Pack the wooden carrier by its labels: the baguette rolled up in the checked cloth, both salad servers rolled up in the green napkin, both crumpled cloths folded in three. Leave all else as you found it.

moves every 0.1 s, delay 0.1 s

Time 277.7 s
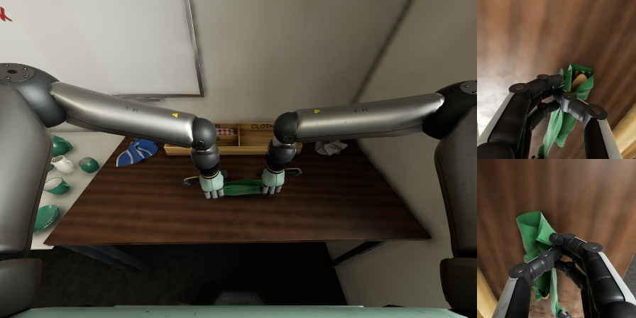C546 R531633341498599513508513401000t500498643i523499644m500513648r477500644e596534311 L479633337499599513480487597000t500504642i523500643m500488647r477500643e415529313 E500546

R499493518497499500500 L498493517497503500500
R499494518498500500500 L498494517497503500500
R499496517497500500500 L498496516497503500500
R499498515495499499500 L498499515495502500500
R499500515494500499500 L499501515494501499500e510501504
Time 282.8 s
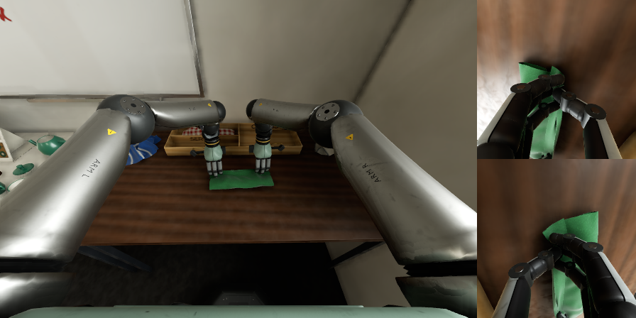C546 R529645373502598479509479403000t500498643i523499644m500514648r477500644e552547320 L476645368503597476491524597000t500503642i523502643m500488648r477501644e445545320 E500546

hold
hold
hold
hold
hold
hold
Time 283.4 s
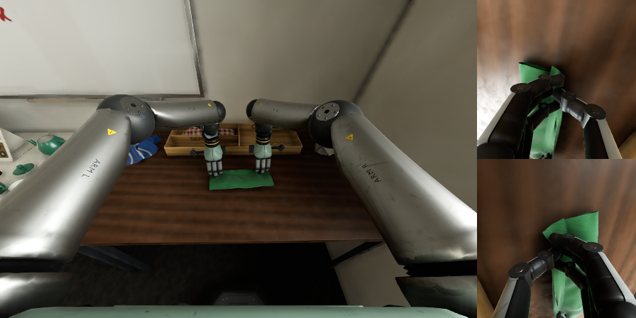C546 R529645373502598479509479403000t500498643i523499644m500514648r477500644e552547320 L476645368503597476491524597000t500503642i523502643m500488648r477501644e445545320 E500546

hold
hold
hold
hold
hold
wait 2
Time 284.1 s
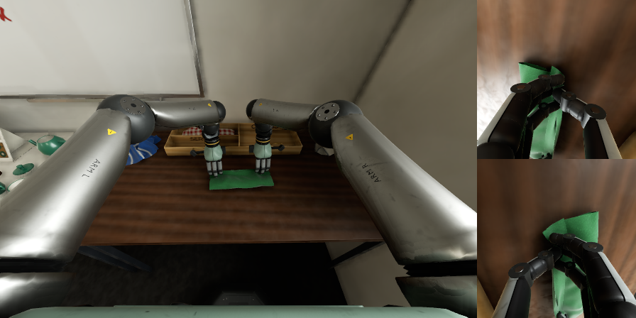C546 R529645373502598479509479403000t500498643i523499644m500514648r477500644e552547320 L476645368503597476491524597000t500503642i523502643m500488648r477501644e445545320 E500546

hold
R501499498501500500500 L500499498501500500500m500514495
R501499498502500500500t500503497i500505501m500490496r500504501 L500499499502500500500t500497498i500495502m500509497r500496501
R501499499502500500500t500490501i500514503m500500498r500514503 L500498500502500501500t500510501i500485503m500499498r500486502
R500499500502500501500t500480502i500519503m500507498r500519503 L499499500502500501500t500518502i500479503m500492499r500482502
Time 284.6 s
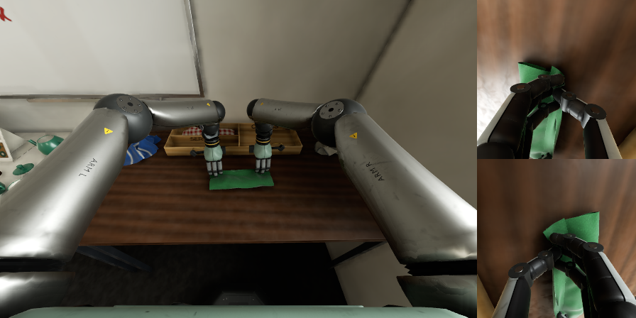C546 R529645373503598481509481402000t500498643i523501644m500513648r477502644e554547320 L476645369503598478491522597000t500504643i523500644m500488648r477499644e443544320 E500546

R499499501503500501500t500479502i500518502m500509498r500517502 L500500501502500500500t500520503i500482502m500490499r500482502
R500500502 L499500502503500500500t500515502i500488501m500491500
R500500503502500500500t500492501m500504500 L499500503t500507501m500496500
R500500503503500500500i500502500 L499499504503500500500
R500500505505500501500 L500500506504500500500
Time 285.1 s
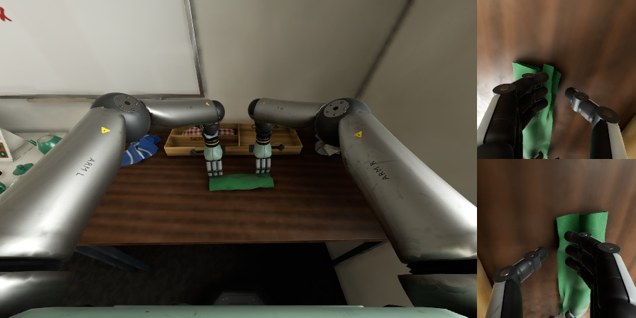C546 R529645375502599485510485402026t500477645i523521647m500521646r477520647e556546320 L476645371502598482490518598026t500522645i523479647m500479647r477480647e443544320 E500546

R499500509506500501500 L499500509505500501500
R499501513506500501500t500501500 L499502513506500501500
R499503516506500501500 L498503517506500501500
R499503516506501501500 L498503518506500501500
R498502515507500500500 L499502516506500501500e509512501
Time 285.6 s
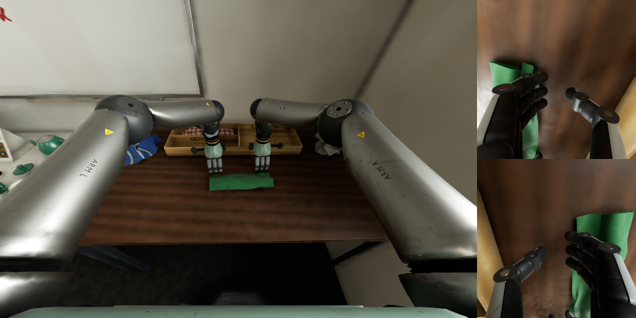C546 R528646383500600495510495401026t500477645i523521647m500521646r477521647e557547320 L475646379501600492490509599026t500523645i523479647m500479647r477479647e443545320 E500546

R499501512507500500500 L498501512506500501500e502511502
R499500507506500501500t500498500i500502500m500501500r500502500 L498500507506500500500t500501500i500499500m500499500r500498500
R500497502t500495500i500505500m500505500r500505500 L499497503t500505500i500495500m500495500r500495500
R500494499t500491500i500508500m500508500r500509500 L501494500t500508500i500492500m500492500r500491500
R501490497t500489500i500511500m500511500r500511500 L501490497t500511500i500489500m500489500r500489500
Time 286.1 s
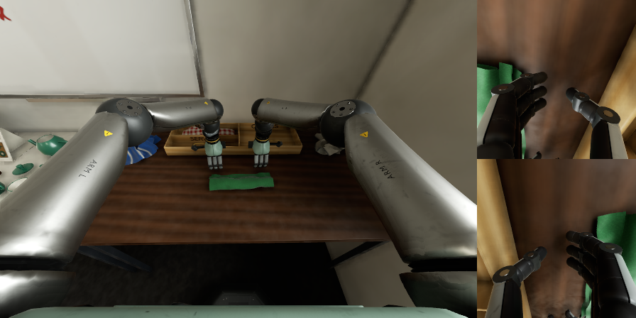C546 R528646388499600504510504401031t500475645i523523647m500523646r477523647e559547320 L475646384500600500491500600030t500525645i523477647m500477647r477477647e443547321 E500546

R502486496499500500500t500488500i500512500m500512500r500512500 L501486496t500512500i500488500m500488500r500488500
R501482495498500500500t500489500i500510500m500510500r500510500 L500482495t500511500i500490500m500490500r500490500
R500479494 L500478494m500493500
R501475491499500500500 L501476492
R502473489498500499500 L502473490
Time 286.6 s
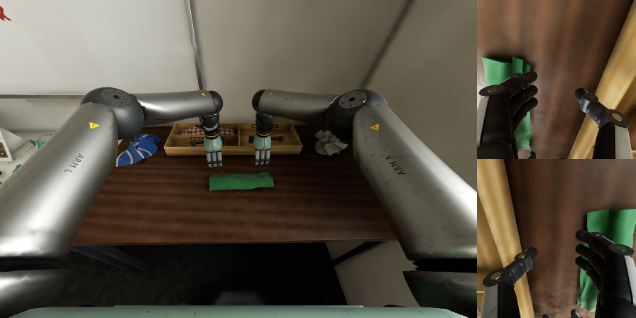C546 R528637386499600503510503401058t500462645i523537647m500537646r477537647e560542320 L475637383500600500490500600057t500538645i523463647m500463647r477463647e440541320 E500546

R503470487t500499500 L502470487
R502471485498500500500 L502471487
R502481489 L501482491
L501493496
hold
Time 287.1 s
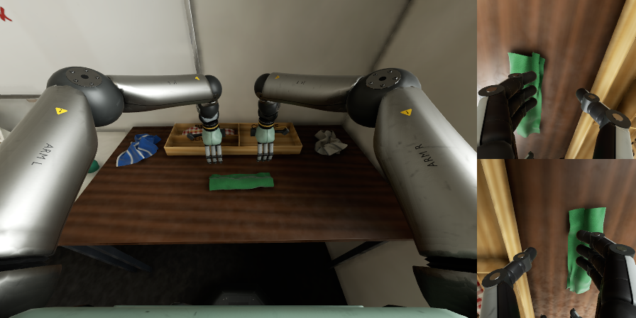C546 R529625381500600500510500400059t500460645i523537647m500538646r477538647e565533319 L476625378500600500490500600059t500539645i523462647m500462647r477462647e435532318 E500546

hold
hold
hold
R502507486t500504500i500496500m500497500r500496500 L512507486t500496500i500504500m500504500r500504500
R503517474t500507500i500493500m500493500r500493500 L523516475t500493500i500507500m500507500r500507500
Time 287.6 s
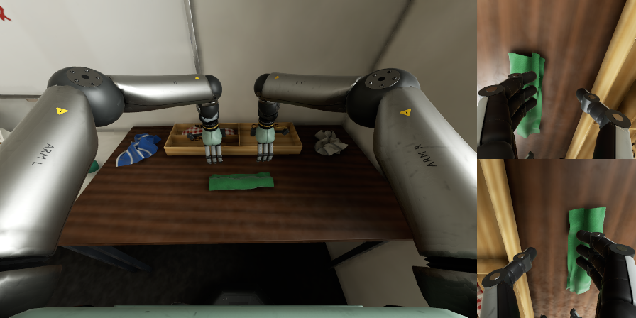C546 R529625381500600500510500400059t500460645i523537647m500538646r477538647e565533318 L477625378500600500490500600059t500539645i523462647m500462647r477462647e435532318 E500546

R505520471t500510500i500490500m500490500r500490500 L527520471t500490500i500510500m500510500r500510500
R504518473t500512500i500489500m500488500r500488500 L526518474t500498500i500501500m500501500r500501500
R503517476t500504499i500498500m500499500r500498500e514505499 L523517477t500492498i500504499m500504499r500504499
R502517478t500509498i500495499m500496499r500495499 L520516479t500497500i500503500m500502500r500502500
R502514481t500502500i500498500m500498500r500498500 L516514482t500495500i500505500m500505500r500505500
